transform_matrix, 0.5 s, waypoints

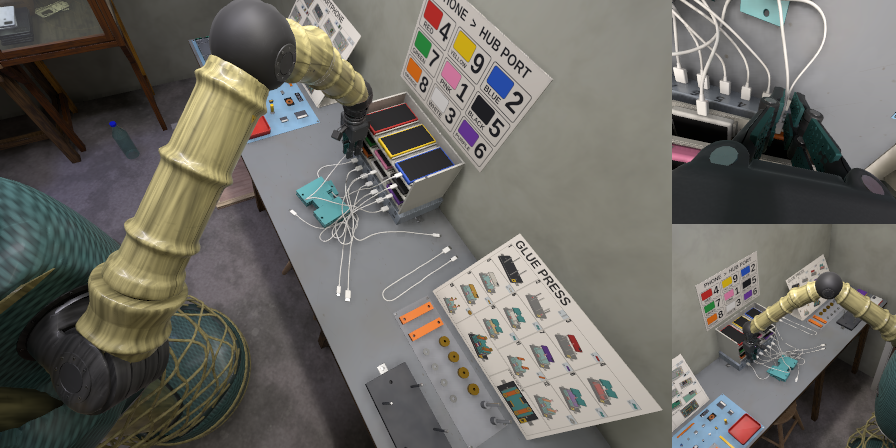R 872 -170 96, 8 -5 -100, 46 89 0, 11. Base. Camera 191 -501 943, 44 21 -87, 59 -80 10
matrix: -0.885 0.459 0.082 0.872 0.456 0.889 -0.048 -0.170 -0.094 -0.005 -0.996 0.096; gripper: 0.011
base: 0.000 0.000 0.000

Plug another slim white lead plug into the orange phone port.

matrix: -0.884 0.459 0.091 0.870 0.456 0.888 -0.052 -0.169 -0.105 -0.004 -0.994 0.096; gripper: 0.021
